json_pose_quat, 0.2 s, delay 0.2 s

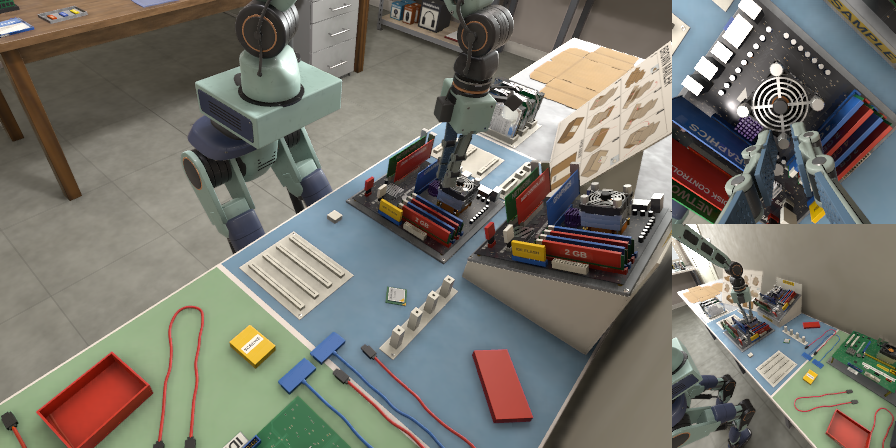R 458 88 96, 0 1 -100, 82 -57 0, 18. Base. Camera 771 -612 630, -47 55 -69, 73 68 5
{"arm": {"position": [0.458, 0.088, 0.096], "rotation": [0.002, -0.887, -0.461, -0.003], "gripper": 0.018}, "base": [0.000, 0.000, 0.000]}

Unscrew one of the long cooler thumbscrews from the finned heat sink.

{"arm": {"position": [0.457, 0.088, 0.095], "rotation": [0.002, -0.963, -0.270, -0.003], "gripper": 0.001}}
